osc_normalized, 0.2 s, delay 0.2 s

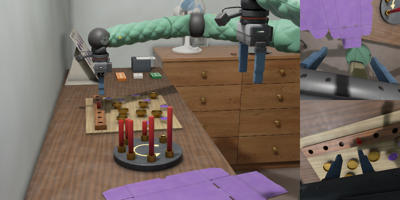R 910 -356 113, -1 0 -100, 5 -100 0, 40. L 518 293 324, 0 0 -100, 0 -100 0, 110. Base. Camera 843 1270 548, -8 -96 -28, -100 8 0

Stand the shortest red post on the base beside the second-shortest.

[0.015, -0.033, -0.023, 0.000, 0.000, 0.000, 0.26, 0.000, 0.000, 0.000, 0.000, 0.000, 0.000, -1.00, 0.000, 0.000, 0.000]
